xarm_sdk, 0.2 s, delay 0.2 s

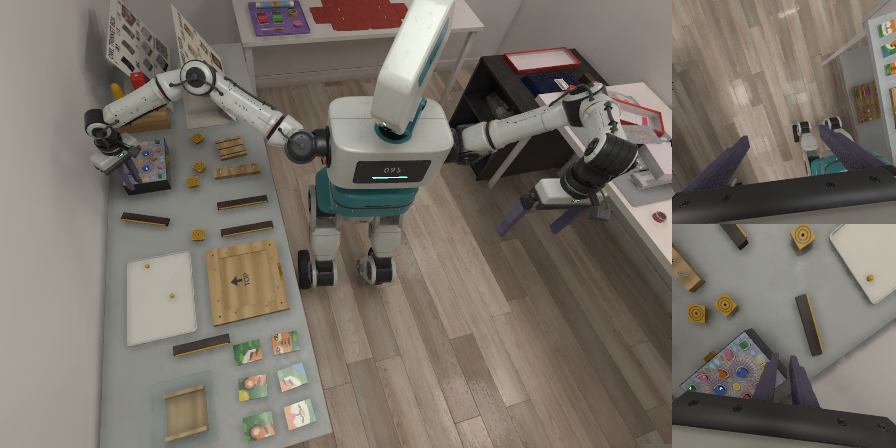R -31 -773 104, 0 0 -100, 79 -62 0, 20. L 378 276 425, 0 0 -100, 0 -100 0, 128. Base. Camera 756 -298 1121, -50 14 -85, 11 99 10
right.set_servo_cartesian([-31.1, -773.5, 103.7, -179.9, 0.2, 52.0])
right.set_gripper_position(133)
left.set_servo_cartesian([378.4, 276.2, 424.9, -180.0, 0.0, -0.1])
left.set_gripper_position(850)
base.move(0.0, 0.0, 0.0)

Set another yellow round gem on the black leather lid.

right.set_servo_cartesian([76.3, -735.4, 98.9, -180.1, 0.0, 45.6])
left.set_servo_cartesian([378.6, 275.6, 424.9, -180.0, 0.0, -0.1])
base.move(0.1, 0.0, 0.0)
